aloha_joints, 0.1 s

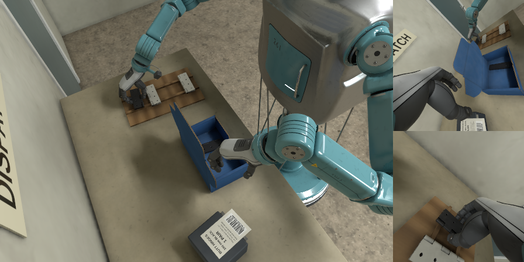R joints 64 47 -67 93 39 -67 58, 585 -277 38, -5 1 -100, 98 -17 -5, 34, tips 15 23 124, 21 72 125, 4 72 125. L joints 49 53 -19 122 74 -85 -6, 474 246 227, 13 3 -99, -65 76 -6, 53, tips 15 -13 124, 21 -80 126, 4 -81 125. Torso joints 282. Base. Camera 654 541 902, -19 -54 -82, -89 45 -9
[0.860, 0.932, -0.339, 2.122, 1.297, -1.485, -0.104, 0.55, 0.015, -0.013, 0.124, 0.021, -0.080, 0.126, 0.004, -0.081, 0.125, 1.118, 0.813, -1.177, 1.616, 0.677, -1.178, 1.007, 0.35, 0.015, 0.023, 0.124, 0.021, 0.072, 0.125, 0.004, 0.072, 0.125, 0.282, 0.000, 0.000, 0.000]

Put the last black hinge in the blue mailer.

[0.859, 0.933, -0.339, 2.123, 1.297, -1.485, -0.104, 0.55, 0.015, -0.012, 0.124, 0.021, -0.079, 0.126, 0.004, -0.081, 0.125, 1.142, 0.857, -1.166, 1.672, 0.737, -1.165, 0.910, 0.20, 0.016, 0.032, 0.123, 0.021, 0.065, 0.124, 0.004, 0.070, 0.125, 0.282, 0.000, 0.000, 0.000]
